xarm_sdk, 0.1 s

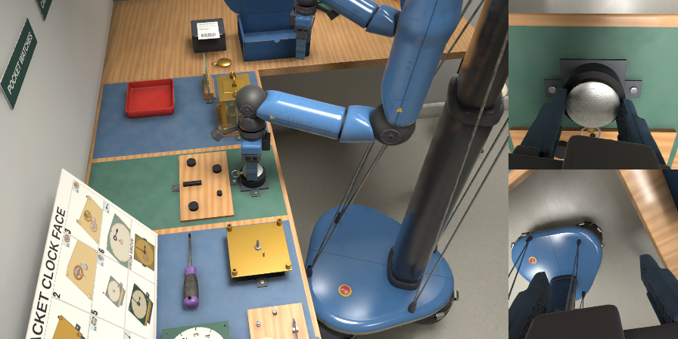R 358 -278 982, 0 0 -100, 0 -100 0, 94. L 402 207 901, 0 0 -100, -20 98 0, 54. Base. Camera 172 1030 1798, 18 -66 -73, -97 -25 -1
right.set_servo_cartesian([358.1, -277.7, 981.9, 180.0, 0.0, 0.0])
right.set_gripper_position(850)
left.set_servo_cartesian([402.0, 206.7, 901.4, -180.0, 0.2, -168.3])
left.set_gripper_position(492)
base.move(0.0, 0.0, 0.0)

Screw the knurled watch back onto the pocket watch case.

right.set_servo_cartesian([358.3, -278.0, 981.8, 180.0, 0.0, 0.0])
left.set_servo_cartesian([402.1, 206.2, 901.2, -180.0, 0.2, -169.3])
left.set_gripper_position(439)
base.move(0.1, 0.0, 0.0)
